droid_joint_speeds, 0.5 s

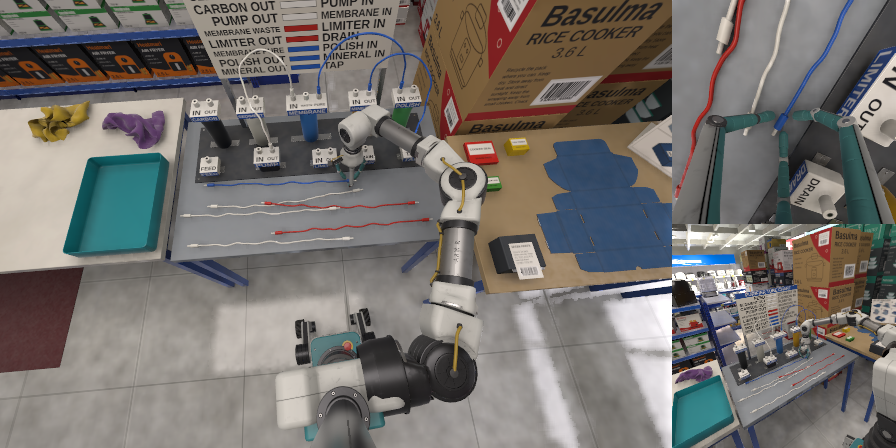R joints 105 28 -115 61 -74 74 -142, 703 -155 772, 0 0 -100, 99 -14 0, 31, tips 0 -22 199, 19 11 199, -19 10 199. Torso joints 239. Base. Camera 160 -15 1735, 35 -5 -93, -16 -99 0

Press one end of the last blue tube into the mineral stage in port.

[0.00, 0.00, 0.00, -0.01, 0.00, 0.00, 0.00, 0.92, 0.000, 0.017, 0.000, -0.013, -0.008, 0.000, 0.015, -0.008, -0.001, 0.000, 0.000, 0.000, 0.000]
